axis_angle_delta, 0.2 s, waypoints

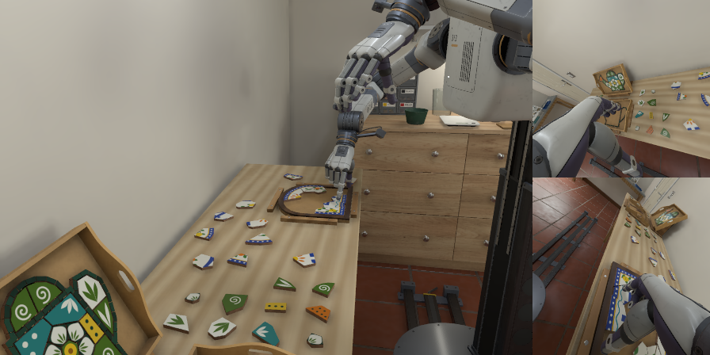R 391 -139 845, 0 -1 -100, 48 88 -1, 68, tips 15 -11 123, 15 100 125, 6 44 74, -10 41 66, -21 39 60. L 459 337 1203, 0 0 -100, -92 -39 0, 96, tips 15 12 123, 21 -106 124, 4 -106 125, -13 -107 122, -28 -104 102. Base. Camera 668 1122 1338, -3 -94 -33, -100 4 -3

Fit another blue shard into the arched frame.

right position: 0.8 -0.9 1.4; gripper: 4.8; thumb: 0.0 1.6 0.0; index: -0.1 -1.0 0.0; middle: 0.0 0.0 0.0; ring: 0.0 0.0 0.0; little: 0.0 0.0 0.0
left position: 0.0 0.0 0.0
